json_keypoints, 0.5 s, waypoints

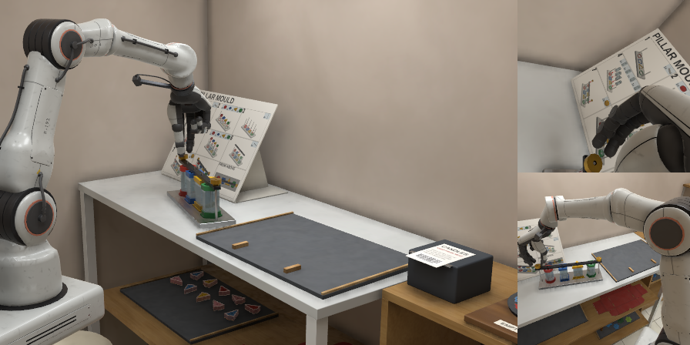R 703 62 941, 0 -2 -100, 91 42 -1, 34, tips 21 39 176, 33 94 178, 9 94 177, -14 57 94, -30 55 85. Base. Camera -880 -1125 1350, 84 49 -24, 51 -86 0
{"arm": {"points": [702.9, 64.3, 1061.3, 678.8, 51.1, 941.5, 727.4, 73.8, 941.2], "thumb": [21.2, 39.2, 176.3], "index": [33.3, 94.2, 177.7], "middle": [8.6, 93.9, 177.4], "ring": [-14.2, 57.2, 93.8], "little": [-30.3, 55.4, 84.7]}, "base": [0.0, 0.0, 0.000]}

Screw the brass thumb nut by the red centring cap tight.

{"arm": {"points": [704.0, 61.9, 1057.8, 692.0, 37.5, 937.9, 716.1, 85.1, 937.6], "thumb": [21.4, 39.9, 176.3], "index": [33.3, 94.3, 177.7], "middle": [8.5, 93.9, 177.3], "ring": [-14.3, 57.0, 93.1], "little": [-29.8, 55.5, 84.8]}, "base": [0.0, -0.1, 0.000]}
